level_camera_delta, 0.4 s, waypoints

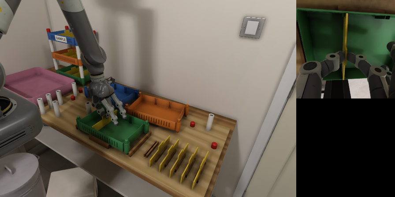R -193 518 745, 10 99 -6, 84 -11 -52, 0, tips 0 -13 176, 30 95 176, 0 10 178, -30 95 176. Camera 1422, 1 50 87, 100 -3 0

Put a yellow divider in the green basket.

R500506500500500500500t500506498i500500500m500491496r500500500
